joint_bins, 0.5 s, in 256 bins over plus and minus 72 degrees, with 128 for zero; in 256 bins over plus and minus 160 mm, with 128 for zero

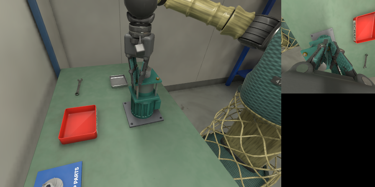R joints 113 52 75 111 -76 -88 -171, 687 -225 983, 0 -1 -100, 75 -67 0, 11. Torso joints 548. Camera 869 151 1234, -37 -70 -61, -90 43 5

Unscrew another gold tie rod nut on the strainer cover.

130 128 125 128 129 130 161 37 129
